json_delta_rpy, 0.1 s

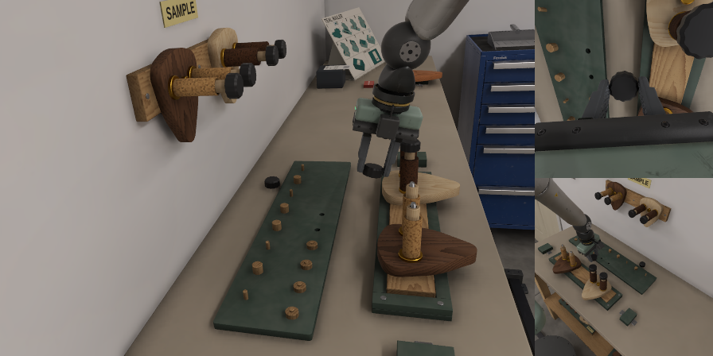R 465 -21 130, 22 -2 -98, -97 -10 -21, 37. Base. Camera 430 763 482, 27 -87 -42, -96 -26 -9

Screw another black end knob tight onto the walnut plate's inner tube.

{"arm": {"position": {"x": -7.0, "y": 13.0, "z": 8.3}, "rotation": {"roll": -2.1, "pitch": 0.9, "yaw": 10.9}, "grip": 0.24}}
